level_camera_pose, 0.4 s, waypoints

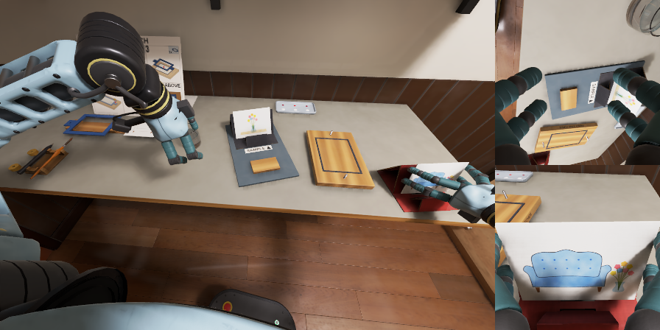R 515 391 297, -5 31 95, 100 0 5, 112, tips 19 -77 125, 19 77 125, -19 77 124, -19 -77 125. L -136 288 311, 12 94 33, -24 -29 93, 64, tips 19 40 124, 19 -40 123, -19 -40 124, -19 40 123. Base. Head 13 50. Camera 470, 0 76 65, 100 0 0
R629598324495531595600500505112t500500500i500500500m500500500r500500500 L466572328512594533476471593064t500500500i500500500m500500500r500500500 B500500500 E500500

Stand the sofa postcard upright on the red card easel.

R629601325t500503501i500497501m500497501r500502501 L466572328512594532476471593063
